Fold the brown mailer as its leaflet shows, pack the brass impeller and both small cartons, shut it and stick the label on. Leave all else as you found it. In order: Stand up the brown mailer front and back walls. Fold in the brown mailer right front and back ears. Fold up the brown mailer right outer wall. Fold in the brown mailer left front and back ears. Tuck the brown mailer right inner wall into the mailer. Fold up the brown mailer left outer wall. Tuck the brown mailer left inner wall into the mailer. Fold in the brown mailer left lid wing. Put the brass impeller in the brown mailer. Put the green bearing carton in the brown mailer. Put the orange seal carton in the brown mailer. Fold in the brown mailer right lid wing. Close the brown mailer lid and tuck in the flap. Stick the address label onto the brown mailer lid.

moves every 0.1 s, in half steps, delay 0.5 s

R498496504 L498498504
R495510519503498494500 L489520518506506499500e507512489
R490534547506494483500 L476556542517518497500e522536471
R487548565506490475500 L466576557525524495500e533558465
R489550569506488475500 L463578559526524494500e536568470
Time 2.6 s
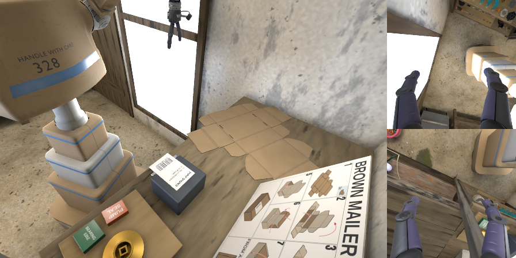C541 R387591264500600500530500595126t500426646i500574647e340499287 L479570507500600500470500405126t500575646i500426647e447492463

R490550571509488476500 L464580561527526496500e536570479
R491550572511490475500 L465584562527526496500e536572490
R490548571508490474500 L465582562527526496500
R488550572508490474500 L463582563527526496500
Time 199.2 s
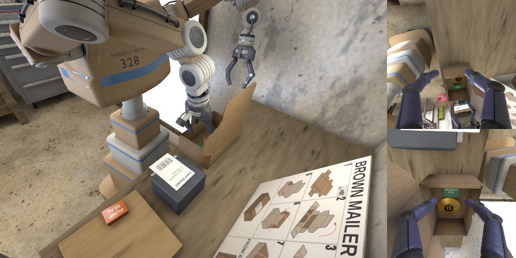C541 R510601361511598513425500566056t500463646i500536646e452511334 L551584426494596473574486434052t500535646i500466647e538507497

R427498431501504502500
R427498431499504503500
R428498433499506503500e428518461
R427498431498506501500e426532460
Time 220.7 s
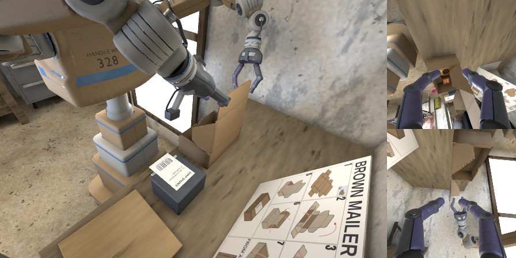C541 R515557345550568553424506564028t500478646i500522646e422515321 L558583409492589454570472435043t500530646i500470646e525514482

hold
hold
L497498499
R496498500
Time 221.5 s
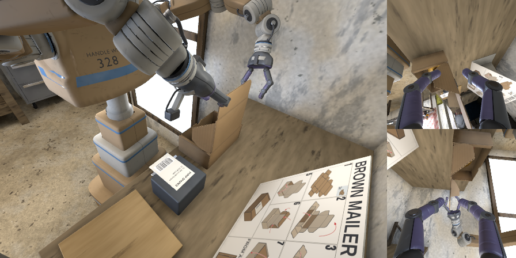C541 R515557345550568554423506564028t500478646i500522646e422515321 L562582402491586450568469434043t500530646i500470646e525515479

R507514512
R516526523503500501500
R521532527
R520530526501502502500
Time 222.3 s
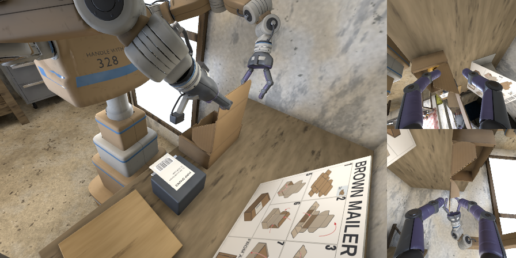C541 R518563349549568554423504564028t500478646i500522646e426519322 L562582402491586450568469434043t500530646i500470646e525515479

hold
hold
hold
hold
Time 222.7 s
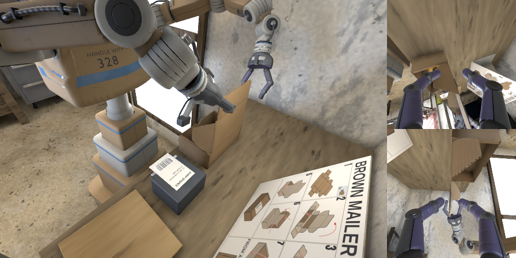C541 R520565351549568554424504565028t500478646i500522646e427520323 L562582402491586450568469434043t500530646i500470646e525515479

R496496500
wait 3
Rt500506500i500495500
hold
hold
Rt500506500i500495500
Rt500505500i500495500
Rt500505500
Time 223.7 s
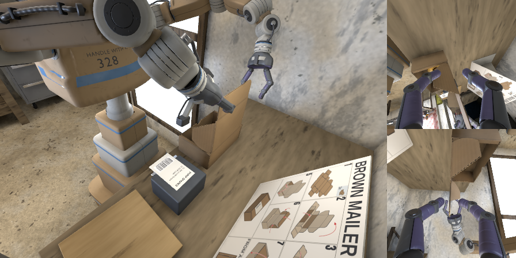C541 R520565351549568554424504565026t500479646i500522646e427520323 L562582402491586450568469434043t500530646i500470646e525515479

Rt500506500i500495500
Rt500506500i500495500
Rt500506500i500495500
Ri500495500
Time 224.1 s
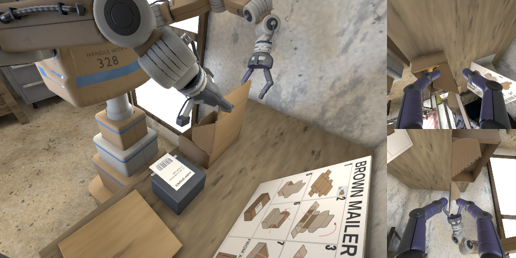C541 R520565351549568554424504565012t500487646i500515647e427520323 L562582402491586450568469434043t500530646i500470646e525515479

Rt500502499i500499500
Rt500512494i500483492
Rt500523486i500468480
Rt500530479i500459468
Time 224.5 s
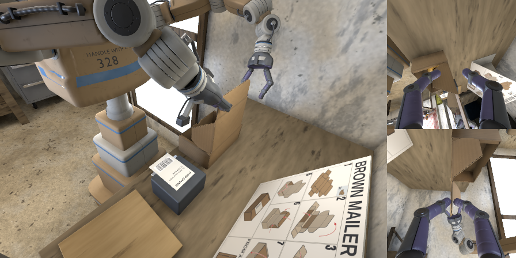C541 R520565351549568554424504565001t500492647i500510647e427520323 L562582402491586450568469434043t500530646i500470646e525515479

Rt500529480i500460469
R493498504494500494500i500460470
R488500507484500481500
R486500508478500474500
R486502508477500472500
R487502510477500472500
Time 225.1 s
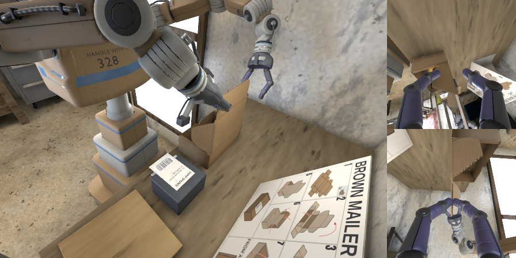C541 R520565351549568554424504565000t500495645i500508646e427520323 L562582402491586450568469434043t500530646i500470646e525515479

R487502510477500472500
R489504509477500472500
R489504509477500472500
R489506509475500473500e479512487
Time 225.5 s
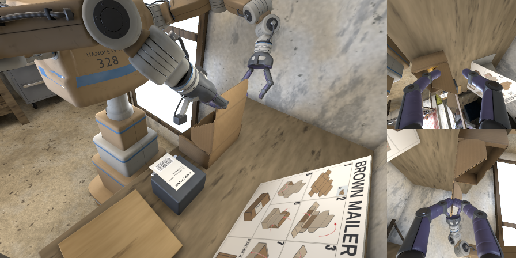C541 R519565352559567546426523563000t500495645i500508646e419523316 L562582402491586450568469434043t500530646i500470646e525515479

R489508509475500473500e482512489
R489510509474500471500
R489512509474500471500
R489514509475500473500
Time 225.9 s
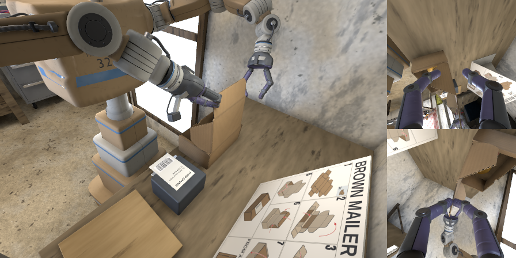C541 R517565354573559535434549557000t500495645i500508645e412526311 L562582402491586450568469434043t500530646i500470646e525515478

R491516508474500471500
R491518508474500471500
R491520508476500470500
R491522508476500470500
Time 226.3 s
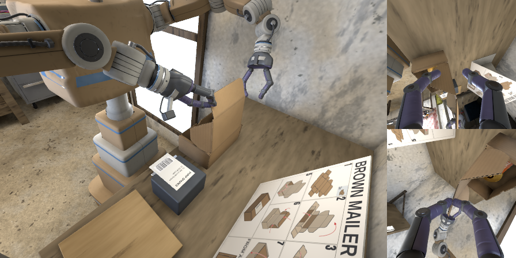C541 R515566355584548525446571546000t500494646i500508645e408529308 L562582402491586450568469434043t500530646i500470646e525515478

R492526507474500471500
R494528506475500473500e499574505
R496530505475502473500e502576511
R498532504474502471500e503582517
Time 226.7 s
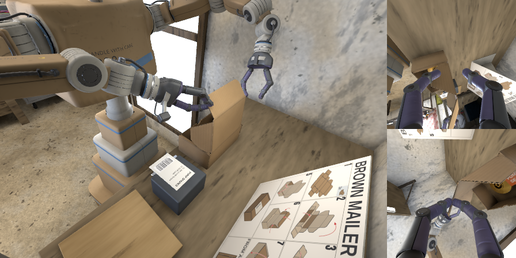C541 R513569357593533518463588531000t500494646i500507645e405539306 L562582402491586450568469434043t500530646i500470646e525515478

R498534501474500471500e506580522
R503538498476500470500e508572525
R506542494476502470500
R504536495480502477500
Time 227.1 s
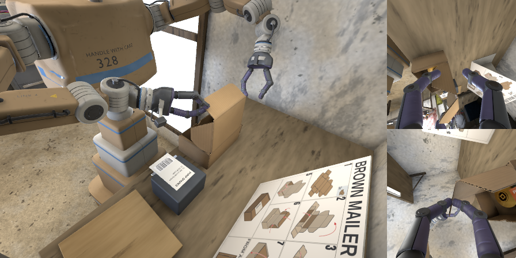C541 R511573358598515514483597515000t500495645i500507645e404554307 L562582402491586450568469434043t500530646i500470646e525515478

R502522499489502490500
R500510500496500498500
R498506501
hold
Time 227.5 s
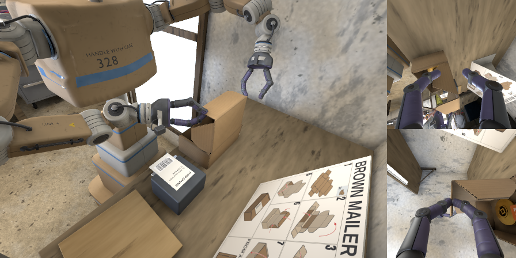C541 R512579358599496513504600497000t500495645i500507645e404569311 L562582402491586450568469434043t500530646i500470646e525515478

Rt500528482i500462472
R497500502505500509500t500514493i500479490 L485498486497502499500
R496492505516500519500t500499500i500500501 L463496461493506500500
R494484506522500526500t500497500i500502500 L462496462493506500500
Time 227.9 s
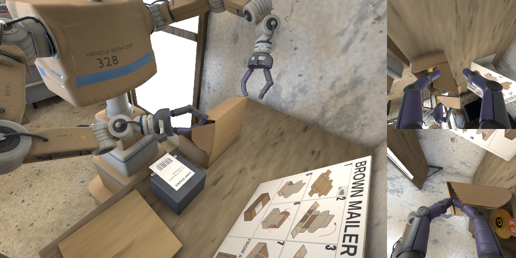C541 R512582357599489513513599490000t500495645i500508646e405572313 L562582402491586450568469434043t500530646i500470646e525515478

R491480505523498528500t500496500i500504500 L480496482
R484480505521500527500t500488499i500512499 L495496499
R471482503521504527500t500476499i500521500
R462482499522504529500t500475498i500518500
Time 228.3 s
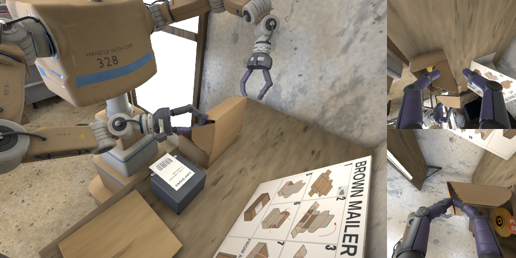C541 R512581358599494512506600495000t500494646i500509647e404570312 L558582398490585448567467433043t500530646i500470646e525516478

R459482496522504529500t500481498e483418482
R463486492519506528500t500497500e485414486
R469490483517506529500t500505501e488412491
R479494475517508529500
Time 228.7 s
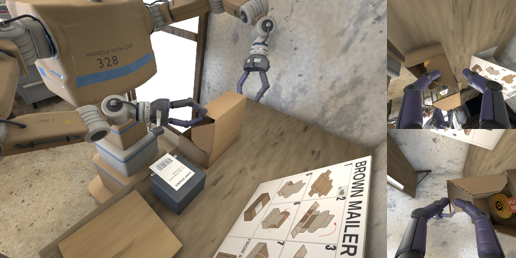C541 R508578358599513511486598513022t500479646i500518646e402559307 L556582395490584447566466433043t500530646i500470646e525516477

R484496468516510532500t500504501
R486498464515508533500
R486498464515510533500
R488498468516510532500
